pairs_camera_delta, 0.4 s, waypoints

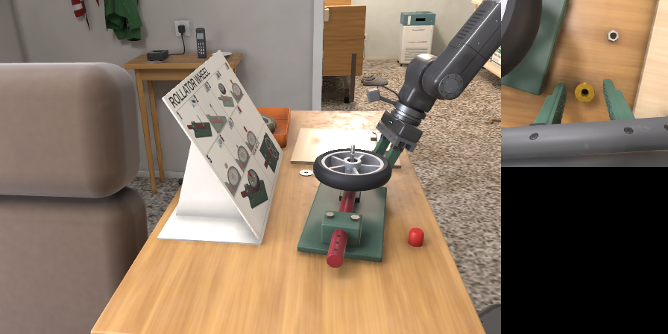R 279 4 1024, -38 86 34, -9 -40 91, 46. Camera 457, -4 -91 -41

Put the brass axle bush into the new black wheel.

position x=+0 y=+0 z=+0 rotation rx=+0.2 ry=-0.2 rz=+0.3 grip=-46
